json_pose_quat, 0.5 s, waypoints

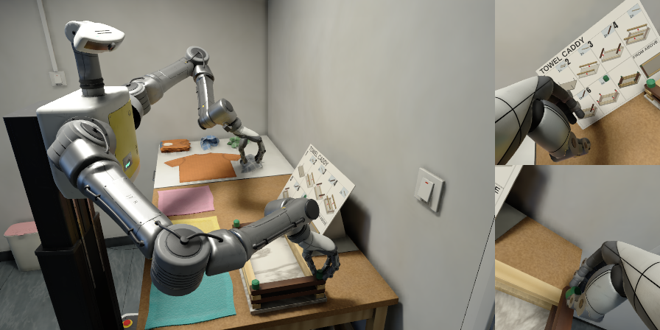R 687 -232 103, 2 -1 -100, 100 0 2, 12, tips 16 37 133, 23 65 135, 7 66 135, -11 60 131. L 522 262 253, 0 -1 -100, -99 -15 0, 32, tips 15 -26 134, 25 -75 136, 6 -74 136, -11 -76 132. Base. Camera 465 -1010 771, 3 92 -39, 100 -4 -2
{"right": {"position": [0.687, -0.232, 0.103], "rotation": [0.010, 0.706, 0.708, 0.003], "gripper": 0.012, "thumb": [0.016, 0.037, 0.133], "index": [0.023, 0.065, 0.135], "middle": [0.007, 0.066, 0.135], "ring": [-0.011, 0.060, 0.131]}, "left": {"position": [0.522, 0.262, 0.253], "rotation": [0.002, 0.759, -0.651, 0.002], "gripper": 0.032, "thumb": [0.015, -0.026, 0.134], "index": [0.025, -0.075, 0.136], "middle": [0.006, -0.074, 0.136], "ring": [-0.011, -0.076, 0.132]}, "base": [0.000, 0.000, 0.000]}

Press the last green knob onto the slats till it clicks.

{"right": {"position": [0.687, -0.233, 0.103], "rotation": [0.010, 0.706, 0.708, 0.002], "gripper": 0.015, "thumb": [0.016, 0.036, 0.133], "index": [0.023, 0.068, 0.134], "middle": [0.007, 0.067, 0.136], "ring": [-0.011, 0.062, 0.131]}, "left": {"position": [0.521, 0.262, 0.252], "thumb": [0.014, -0.026, 0.134], "ring": [-0.011, -0.075, 0.132]}}
